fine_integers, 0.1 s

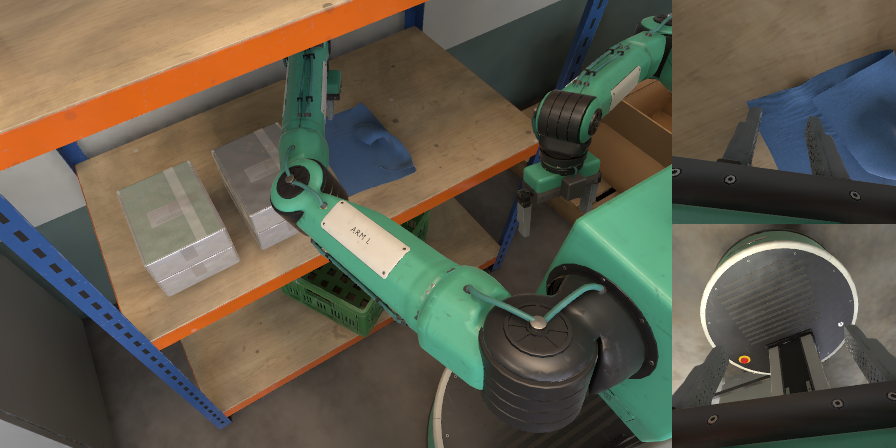R 283 -69 688, -25 -1 -97, -20 -98 7, 110. L 814 133 644, 13 -7 -99, -60 -80 -2, 42. Camera 5 480 1412, 54 -23 -81, -49 -87 -7
28290,-6890,68820,30598,-3231,-3895,11000,81353,13347,64392,29475,-9768,2354,4202

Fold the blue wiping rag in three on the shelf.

28291,-6898,68811,30591,-3236,-3896,11000,82059,14553,64119,28886,-11525,1660,4682
